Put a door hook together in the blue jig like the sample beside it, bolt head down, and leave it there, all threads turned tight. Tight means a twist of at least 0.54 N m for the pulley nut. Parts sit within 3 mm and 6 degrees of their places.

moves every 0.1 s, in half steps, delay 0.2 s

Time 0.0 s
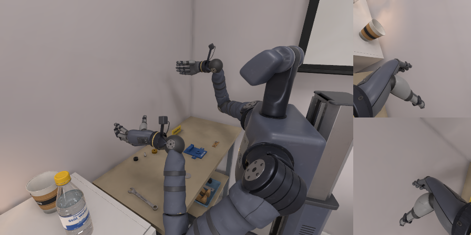C523 R503527511400494500499526596096t515488623i521606624m504606625r487607622l472604602e578593515 L454573411458483589590485540096t515512623i521394624m504394625r487393622l472396602e503639327

hold
R500496500 L500496500
R500484500e500484500 L500484500e500484500
R499470498e500470500 L500470500e502468499
R501458497e500458500 L502458499e500458500
R502448499e496450500 L502450499e496454504
R500448500e496450500 L500448500e496454504
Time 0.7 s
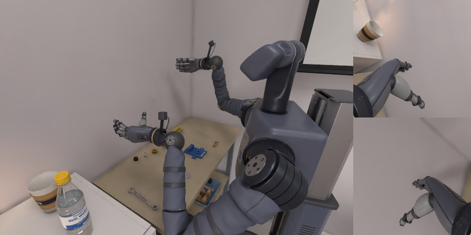C523 R503524511400494500499526596096t515488623i521606624m504606625r487607622l472604602e578590515 L454569411458482589590485540096t515512623i521394624m504394625r487393622l472396602e503635328

R500454500e498454501 L499454498e499456503
R500458500e500460500 L499458498e500460500
R500462500e500462500 L500460500e502460499
R500458500e500458500 L500458500e500458500
R500458500e500458500 L500458500e500458500
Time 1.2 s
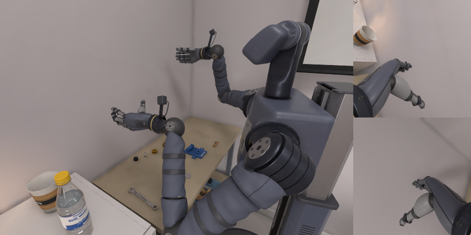C523 R503509511400494500499526596096t515488623i521606624m504606625r487607622l472604602e577577515 L454555411458483589590485540096t515512623i521394624m504394625r487393622l472396602e502623328

R502458499e500458500 L502458499e500458500
R502462499e502462499 L502462499e501460497
R500470500e506468499 L500470500e505464493
R500484500e508482498 L500484500e507478492
hold
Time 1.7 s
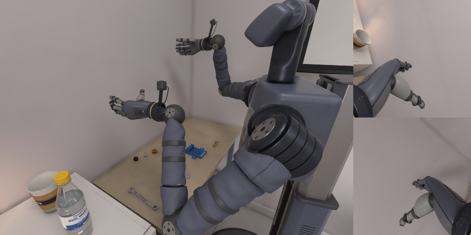C523 R503499511400494500499526596096t515488623i521606624m504606625r487607622l472604602e577566515 L454544411458482589590485540096t515512623i521394624m504394625r487393622l472396602e502611328

hold
hold
hold
hold
B499500496
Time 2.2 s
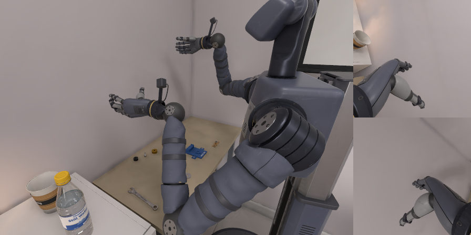C523 R503498511400494500499526596096t515488623i521606624m504606625r487607622l472604602e578564515 L454543411458483589590485540096t515512623i521394624m504394625r487393622l472396602e503609327

B495500485
B491500470
L505496502 B487501455
R510496502 B483501444
R508498503 L504498503 B480501436
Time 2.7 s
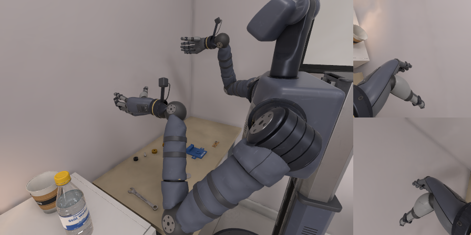C523 R513498515400494506504526596096t515488623i521606624m504606625r487607622l472604602e586564515 L458543418463483591593485534096t515512623i521394624m504394625r487393622l472396602e503609331

B479501431
L502500499 B478501428
R501498497 B478502429
B480501432
B482501440
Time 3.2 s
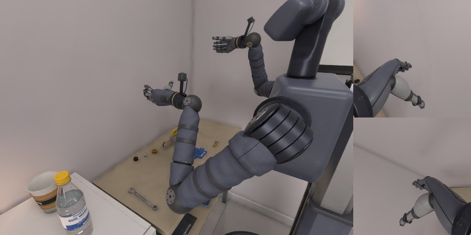C523 R562497525405494531528526592096t515488623i521606624m504606625r487607622l472604602e630564507 L484543446487483598598485510096t515512623i521394624m504394625r487393622l472396602e504609349

R495500498 L496500497 B484501451
B488501462
R495500498 B493500476
R494500501 L496502500
R491502505 L493502499
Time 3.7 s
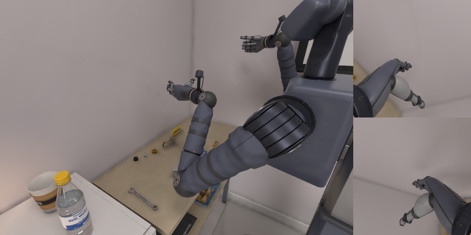C523 R600497524413493549546526585096t515488623i521606624m504606625r487607622l472604602e665563492 L508542461507482598598485491096t515512623i521394624m504394625r487393622l472396602e509609364

hold
hold
hold
hold
hold
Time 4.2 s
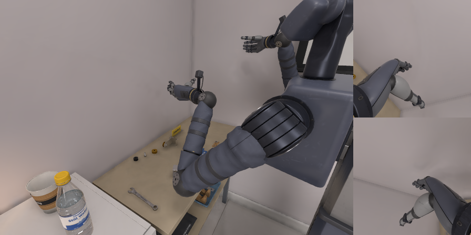C523 R599497524413494550546526585096t515488623i521606624m504606625r487607622l472604602e667564491 L508543462507483598598485490096t515512623i521394624m504394625r487393622l472396602e509609365

L498500501
hold
hold
hold
Li499500500m500507500r500502500
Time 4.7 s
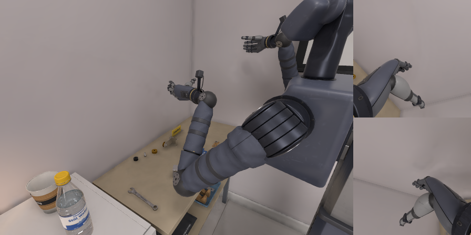C523 R600497524413494550546526585096t515488623i521606624m504606625r487607622l472604602e667564491 L508543462507483598598485490096t515512623i521394624m504394625r487393622l472396602e509609365

Li497500500m500533494r500520501l501508504
Li495500500m501555473r501551487l503537506
Lm502549457r502561457l507560486
Li497500500m502525462r502539448l506551460
Lm501507480r502513465l507523456
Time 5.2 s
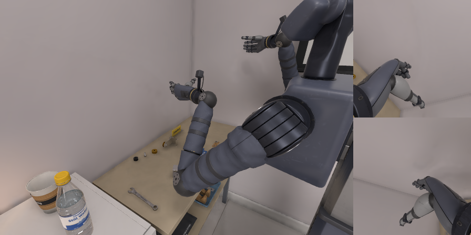C523 R600497524413494550546526585096t515488623i521606624m504606625r487607622l472604602e667564491 L508543462507483598598485490078t515512623i517395624m505442607r488435615l473423609e509609365

Lm500502493r501501488l501504475
Lm500500495r500500498l500500492
L499502498t500496501i500508501m500500496r500499496l500499495
L495508498494502501500t500488501i500516500
L487514500486506503500t500487501i500515496l500500498
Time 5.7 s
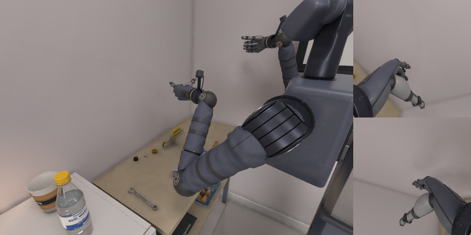C523 R600497524413494550546526585096t515488623i521606624m504606625r487607622l472604602e667563491 L508543462507483598598485490071t515512623i515395624m506456576r490460569l479461563e509609365

L477526498475510504500t500489498i500514487
L467540497464512505500t500490493i501512484
L458552497455516509500t500488485i501510489e435452457
L450560498446520514500t500490485i501510495e429440453
L445566499443522516500t501489490i501509499e435434461
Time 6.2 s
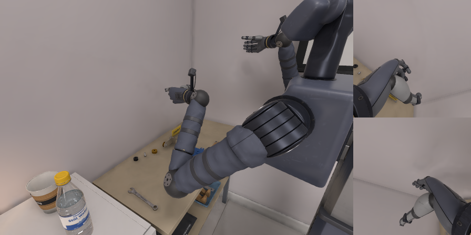C523 R600497524413494550546526585096t515488623i521606624m504606625r487607622l472604602e667564491 L503551462516505599598486485038t516492620i516422610m506457574r490460566l479461560e501604360

L445566499441522516500t501489496i501505500e445434472
L446568500441522521500t501490498i500505500
L446568500442522523500t501491499i501505500
L447570502444522526500t500499500i500502499
L448570504445522528500t500498499i501508497m500500498r500500498l500500498
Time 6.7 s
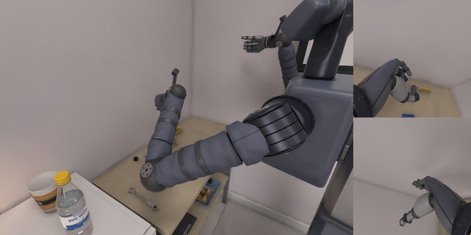C523 R600497524413494550546526585096t515488623i521606624m504606625r487607622l472604602e667563491 L488571461528557577596491472015t517475606i517433608m506457574r490460566l479461560e486588351

L448570504444522531500t500499500i500501500m500499500r499500500l500500499
L451570505447522533500t501497500i500500501m500500501r500500501l500500501
L453572504449522537500t501495498i501504499m501500500r500500499l501500500
L454574503450522539500t500499500i500499500m500500501r500500501l500500501
L454576503453522540500
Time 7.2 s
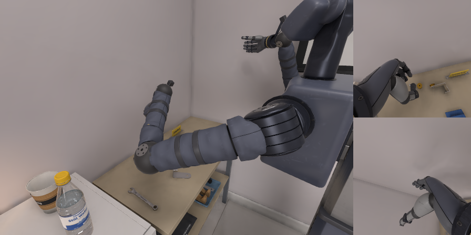C523 R600497524413494550547526585096t515488623i521606624m504606625r487607622l472604602e667563491 L474592460518593532589498455010t517471606i518436608m506456574r490460566l479461560e481577357

L455578505454522541500i499497501r500500501e507486537
L457580504457522544500
L459582503460522545500
L460588500464520540500
L460588500472516534500
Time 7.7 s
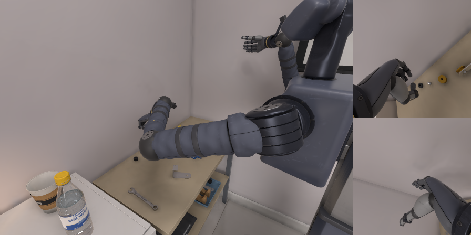C523 R600497524413494550546526585096t515488623i521606624m504606625r487607622l472604602e667563491 L460614459482598488577506436009t517470606i518436608m506456575r490460566l478461560e483573367

L468580498485510523500
L479564499493506513500
L491548500e510512506
L497532499
L500520500
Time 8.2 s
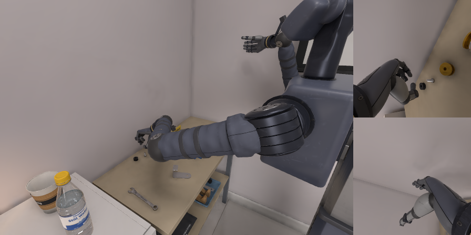C523 R600497524413494550546526585096t515488623i521606624m504606625r487607622l472604602e667563491 L450634458458587473567510427009t517470606i518436608m506456575r490460566l478461560e488579373

L500512500
L500506500
hold
hold
hold
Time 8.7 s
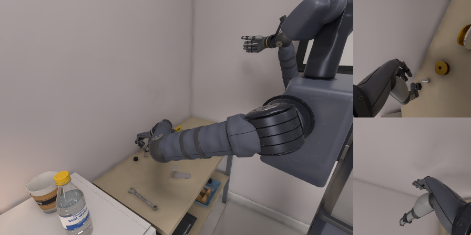C523 R600497524413494550546526585096t515488623i521606624m504606625r487607622l472604602e667563491 L450639458458587473567510427009t517470606i518436608m506456575r490460566l478461560e489580374

hold
hold
L500500500
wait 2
L503506501
L505512502
L508516503501502502500
L508518503
L505520502
L502522499
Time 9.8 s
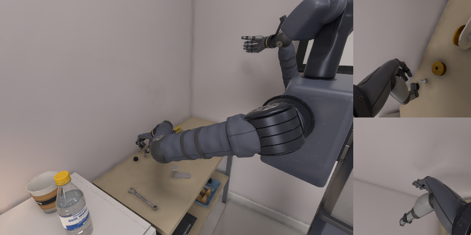C523 R600497524413494550546526585096t515488623i521606624m504606625r487607622l472604602e667563491 L451641459458587474567511426009t517470606i518436608m506456575r490460566l478461560e490582374

L502520499
L500518500
L500514500
L500510500
hold
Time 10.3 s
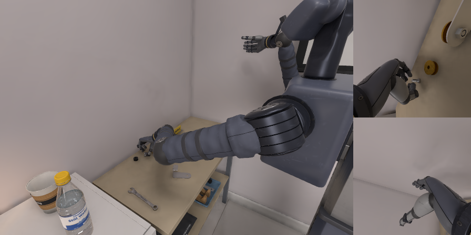C523 R600497524413494550546526585096t515488623i521606624m504606625r487607622l472604602e667563491 L452646459457587474567511426009t517470606i518436608m506456575r490460566l478461560e492584375

L500502500
hold
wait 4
L499500498t500495500i500505500
hold
Li500505500
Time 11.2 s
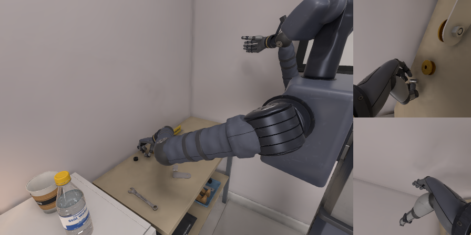C523 R600497524413494550546526585096t515488623i521606624m504606625r487607622l472604602e667563491 L452648459457587474567511426009t517470606i518436608m506456575r490460566l478461560e493585376

Li501505500
Lt500499500i501505500
Lt500498500i501505500
Lt500497500i500505500
Lt500501499i500501499l501500499
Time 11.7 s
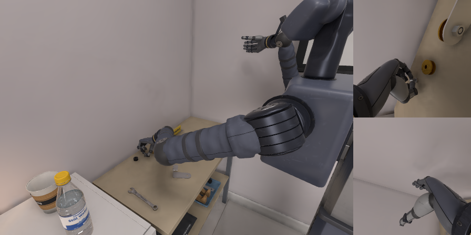C523 R600497524413494550546526585096t515488623i521606624m504606625r487607622l472604602e667563491 L452648459457587474567511426000t517465606i519444608m506456575r490460566l478461560e493585375

Lt500499498i500502498m500500497r500500497l501500498
Lt501498498l501500497
Lt501497499i501503499m500500497r500500497
Lm500500497r500500497l500500497
Lt500497499m500500497r500500497
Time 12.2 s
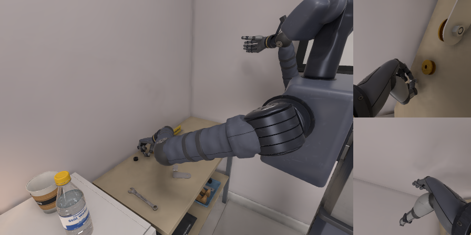C523 R600497524413494550546526585096t515488623i521606624m504606625r487607622l472604602e667563491 L452648459457587474567511426000t517465606i519446608m506456572r490460564l479461558e493585375

Lm500500497l500499498
Lm500500497r500499498
hold
hold
L502496499i500503498r500499499l500499499
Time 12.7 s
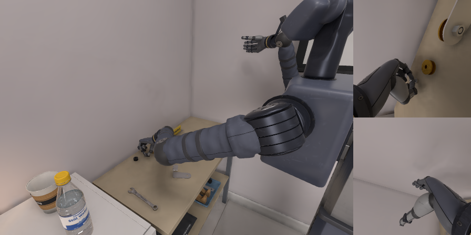C523 R600497524413494550546526585096t515488623i521606624m504606625r487607622l472604602e667563491 L452648459457587474567511426000t517465606i520446608m506456567r490459560l479460555e493585375

L502492499
L499486498
L500480500
L504470500
L514464502
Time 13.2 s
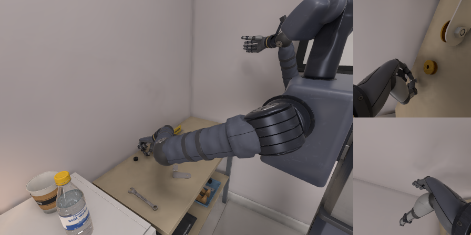C523 R600497524413494550546526585096t515488623i521606624m504606625r487607622l472604602e667563491 L452646459457587474567511426000t517465606i519446608m506456567r490458559l478459554e492584375

L535462502500504500500e488486495
L556464505500508500500e490488494
L580468507500514500500e492494493
L598472508500522500500
L612476508497528499500
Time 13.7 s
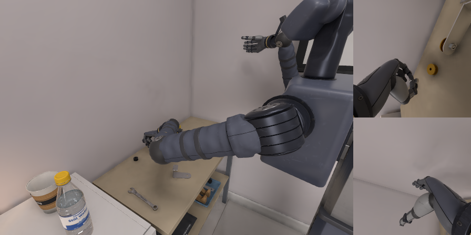C523 R600497524413494550546526585096t515488623i521606624m504606625r487607622l472604602e667563491 L459637460457587476564511424000t517465606i519446608m506456567r490458559l478459554e489581373

L621480508497530499500
L625486508500530500500e510506511
L623492509500530500500e514506518
L623496509500530500500e519510524
L623502509499530498500e525514528
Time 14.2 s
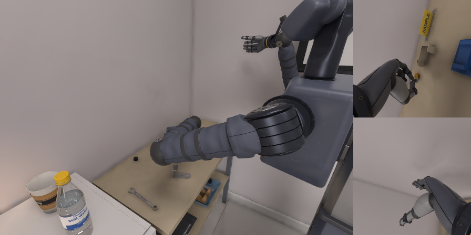C523 R600497524413494550546526585096t515488623i521606624m504606625r487607622l472604602e667563491 L493631463451587489541511409000t517465606i519446608m506456567r490458559l478459554e490582373

L615508509499526498500e529516530
L601514509500522500500
L581524506500514500500
L558530504500506500500
L530530503499502498500
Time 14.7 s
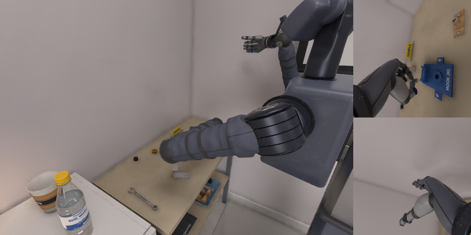C523 R600497524413494550546526585096t515488623i521606624m504606625r487607622l472604602e667564491 L524633466450587501517511402000t517465606i519446608m506456567r490458559l478459554e497586380

L510526502
L500520500
L499512498
L500506500
hold
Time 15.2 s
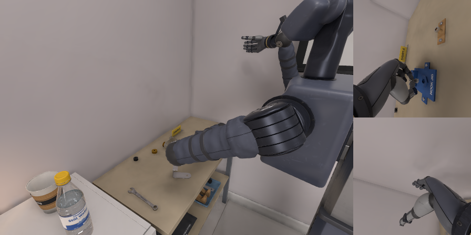C523 R600497524413494550546526585096t515488623i521606624m504606625r487607622l472604602e667563491 L530639467450587501516511402000t517465606i519446608m506456567r490458559l478459554e502591383

hold
L499500498
hold
hold
L500500500
hold
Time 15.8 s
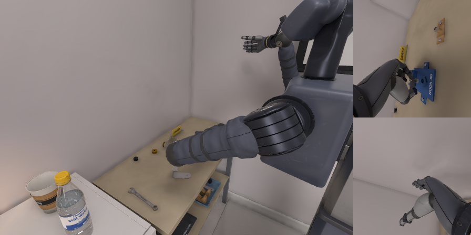C523 R600497524413494550546526585096t515488623i521606624m504606625r487607622l472604602e667563491 L530640466451587501516511402000t517465606i519446608m506456567r490458559l478459554e502591382

hold
L500504500501498502500
L499506498503494501500
L499508498502494499500
L497508499502494499500
L498508501502494499500
L500510500
L500510500500498500500
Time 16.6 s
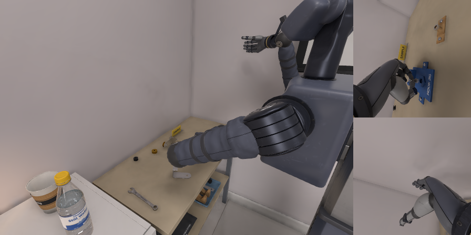C523 R600497524413494550546526585096t515488623i521606624m504606625r487607622l472604602e667563491 L529642466450587500520512403000t517465606i519446608m506456567r490458559l478459554e503593382

L499510498e502498504
L502508499
L500506500
L500506500
L500504500
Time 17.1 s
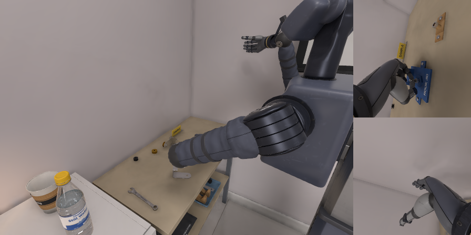C523 R600497524413494550546526585096t515488623i521606624m504606625r487607622l472604602e667563491 L529644466450587500522512403000t517465606i519446608m506456567r490458559l478459554e504593383

L502504499
L500506500
L500504500
L500502500
hold
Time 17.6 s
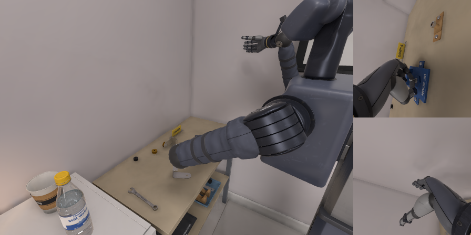C523 R600497524413494550546526585096t515488623i521606624m504606625r487607622l472604602e667563491 L529646466451587500522512403000t517465606i519446607m506456567r490458559l478459554e505594383

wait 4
Lt500498500i500501500
Lt501500500i500501500
Lt500502500i500499500
Lt500503500i500497500
Lt500504500i500496500
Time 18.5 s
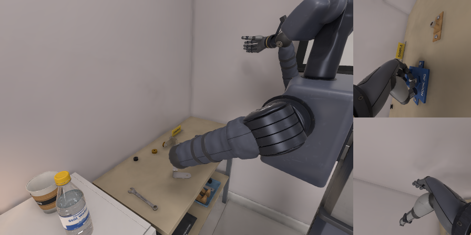C523 R600497524413494550546526585096t515488623i521606624m504606625r487607622l472604602e667563491 L530646466451587500522512403000t517465606i519446608m506456567r490458559l478459554e505594383

Lt500507502i499490500m500500502r500500502l500500501
Lt499513501i498483500m500500505r500501504l500502503
Lt498514501i497483500m500500506r500501505l500501504
Lt498509500r500502503l500501504
Lm500500503r500500502l500500502
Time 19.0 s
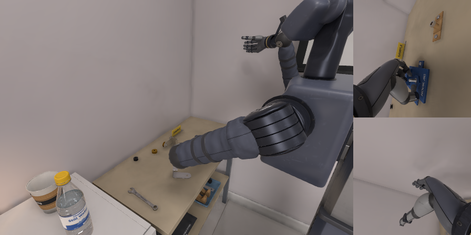C523 R600497524413494550546526585096t515488623i521606624m504606625r487607622l472604602e667563491 L529646466451587500522512403014t517475607i518434608m506456569r490459561l478460555e505594383

Lt500501499r500500502
Ll501500501
Lt501500500i500499500
hold
L499498498
L499494498
L500488500
L500484500
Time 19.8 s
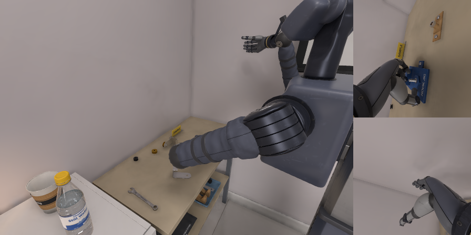C523 R600497524413494550546526585096t515488623i521606624m504606625r487607622l472604602e667563491 L529646466451587500522512403029t516483607i516423608m506456574r491460566l479461559e505594383

L498476501
L496468500
L480462501
L458460501
L432462503498500501500e461464484
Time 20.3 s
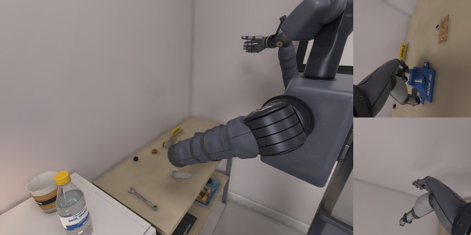C523 R600497524413494550546526585096t515488623i521606624m504606625r487607622l472604602e667563491 L529642466451587500522512403029t516483607i516423608m506456574r491460566l479461559e503592383

L411466505496500500500e452458475
L390472509495500498500e453460470
L377478509495502498500e455462464
L370484510495502498500e460462466
L369492508495500498500
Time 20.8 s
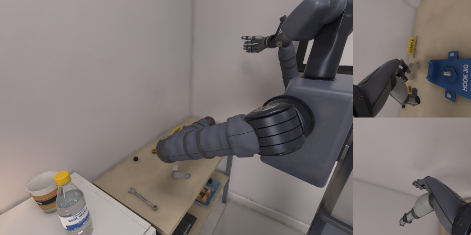C523 R600497524413494550546526585096t515488623i521606624m504606625r487607622l472604602e667564491 L512632467451587498522510403029t516483607i516423608m506456574r491460566l479461559e493583378

L374500508496500500500
L386510506496502500500
L407520507
L431528506500500500500
L459532503
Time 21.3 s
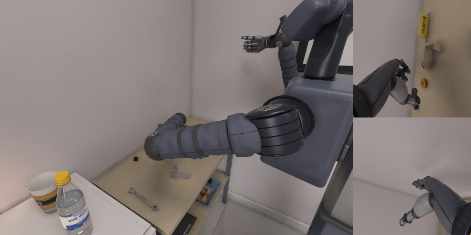C523 R600497524413494550546526585096t515488623i521606624m504606625r487607622l472604602e667563491 L475630470452587493521504402029t516483607i516423608m506456574r491460566l479461559e486576371

L482530500
L496524500
L502516499
L502508499
L500504500
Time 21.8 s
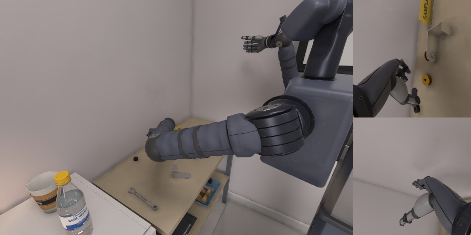C523 R600497524413494550546526585096t515488623i521606624m504606625r487607622l472604602e667563491 L464638470452587493521504402029t516483607i516423608m506456574r491460566l479461559e487578371

hold
hold
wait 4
L500506500
L500514500
L502522499
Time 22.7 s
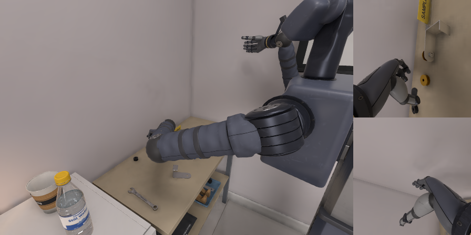C523 R600497524413494550546526585096t515488623i521606624m504606625r487607622l472604602e667563491 L464639470452587493521504402029t516483607i516423608m506456574r491460566l479461559e487579371

L502528499e504506504
L499530498
L497528499
L500524500
L500518500
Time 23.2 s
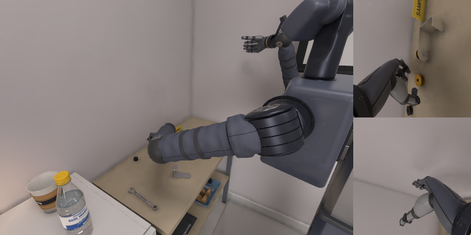C523 R600497524413494550546526585096t515488623i521606624m504606625r487607622l472604602e667564491 L464645470452587493521504402029t516483607i516423608m506456574r491460566l479461559e488581372

L502512499
L502510499
L500506500
hold
L500502500
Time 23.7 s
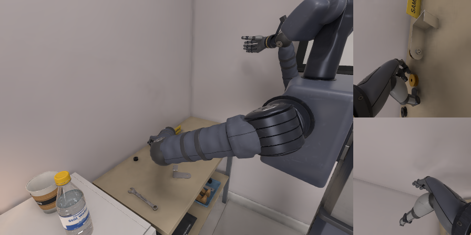C523 R600497524413494550546526585096t515488623i521606624m504606625r487607622l472604602e667563491 L464650470452587493521504402029t516483607i516423608m506456574r491460566l479461559e490583373

hold
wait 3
Lt501494500i501505500
hold
Li501505500
Li500505500
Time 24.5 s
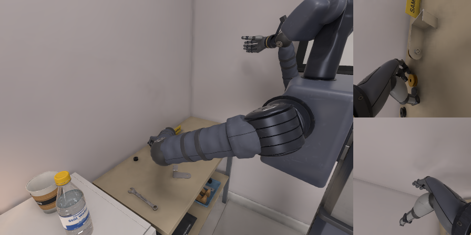C523 R600497524413494550546526585096t515488623i521606624m504606625r487607622l472604602e667564491 L464650470452587493521504402025t516480607i517425608m506456574r491460566l479461559e490583373

Li500505500
Lt500501500i500505500
Lt500504500i501505500
Lt500500499i500501499
Lt500496499i500502499m500500498r500500498l500500498
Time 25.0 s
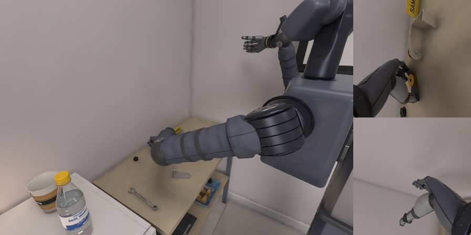C523 R600497524413494550546526585096t515488623i521606624m504606625r487607622l472604602e667564491 L464650470452587493521504402019t516478607i517433608m506456574r491460566l479461559e490583373

Lt500496499i500501499m500500497r500500497
Lt500497500i500503499m500500497l500500497
Li501504499m500500497r500500497
Lm500500497l500500498
Lt501498499m500500497r499499498l500499498
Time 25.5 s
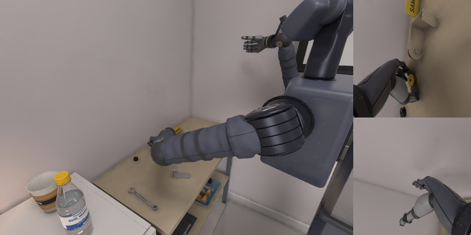C523 R600497524413494550546526585096t515488623i521606624m504606625r487607622l472604602e667564491 L464650470452587493521504402016t516476606i517433608m506456571r491460563l479461557e490583373

Lr499499498
L500498500t500498499m500500498l500499499
L500494500i500504498r500499498l500500499
L500488500
L500482500
